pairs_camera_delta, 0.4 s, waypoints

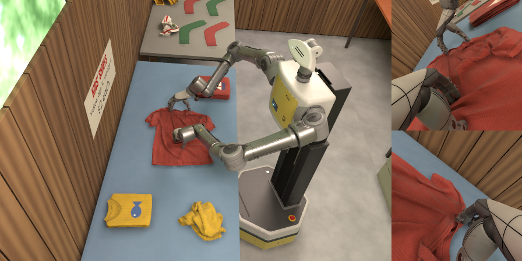R -102 -134 2229, -5 67 74, -100 -8 0, 102, tips 9 -10 133, 25 105 137, 6 112 135, -12 113 132. L -83 74 2047, -5 66 75, 36 71 -60, 46, tips 14 -23 133, 24 -86 135, 6 -85 135, -11 -79 131. Base. Camera 1590, 4 -67 -74

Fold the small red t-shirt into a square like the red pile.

R: position x=+1 y=-1 z=+0 rotation rx=+0.2 ry=+0.3 rz=-0.3 grip=-2 thumb thumb_x=+0 thumb_y=+0 thumb_z=+0 index index_x=-1 index_y=-6 index_z=+1 middle middle_x=+0 middle_y=+1 middle_z=+0 ring ring_x=+0 ring_y=+0 ring_z=+0 | L: position x=+0 y=+3 z=+0 rotation rx=-0.6 ry=+0.2 rz=+0.0 grip=-1 thumb thumb_x=-1 thumb_y=+2 thumb_z=+0 index index_x=+0 index_y=+2 index_z=+0 middle middle_x=+0 middle_y=+2 middle_z=+0 ring ring_x=+0 ring_y=+1 ring_z=+0 | base forward=+0 left=+0 turn_left=+0.0
